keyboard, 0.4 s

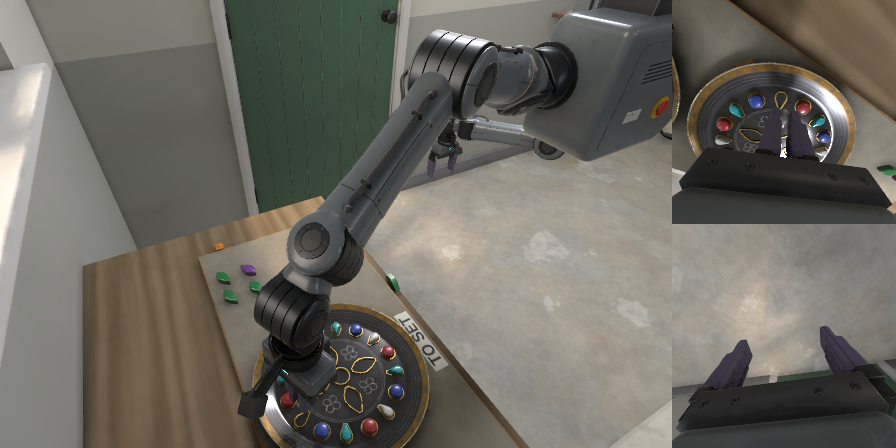R 420 833 1354, 0 100 0, -88 0 -47, 94. L -52 569 285, 0 100 1, -74 -1 67, 13. Base. Camera 1410, 0 64 77, 100 1 0

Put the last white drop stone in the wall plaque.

L> a2 f10 s12 q1 x3
